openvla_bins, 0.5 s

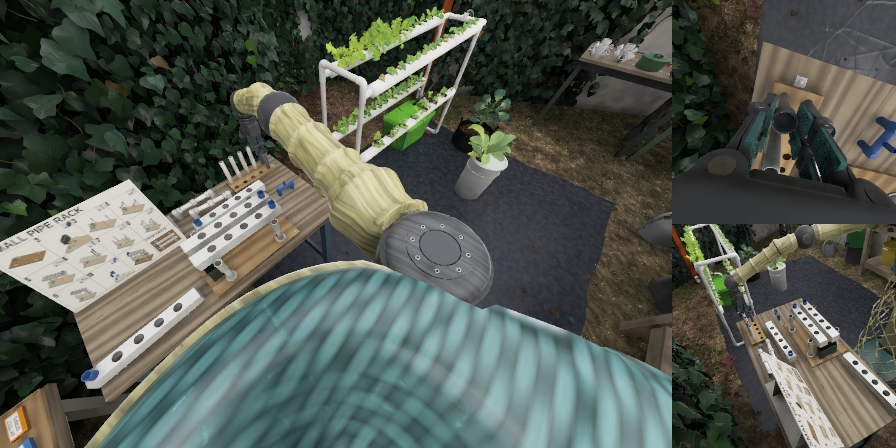R -395 -383 1129, 0 55 83, 72 58 -38, 28. Base. Camera 852, 0 -55 -83

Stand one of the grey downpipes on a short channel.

130 97 70 128 126 123 0 128 128 128
